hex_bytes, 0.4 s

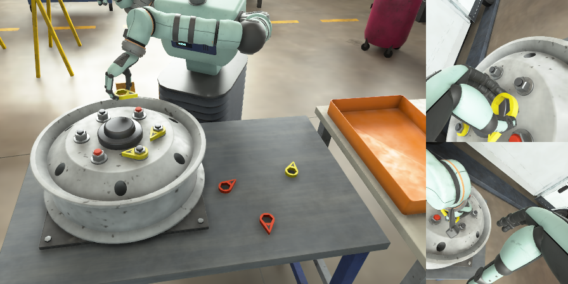R -264 315 1012, 0 100 0, -34 0 -94, 81, tips 13 -10 103, 18 89 104, 3 90 105. L -240 528 857, 0 100 0, 64 -1 77, 33, tips 12 -15 104, 18 -61 105, 3 -60 105. Base. Camera 783, 3 63 77, 100 -4 0

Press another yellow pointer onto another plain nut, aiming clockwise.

7F68008018008008000008008008008008008008008008009945C98487FE7E452EC80800800800800800800800800800800800800
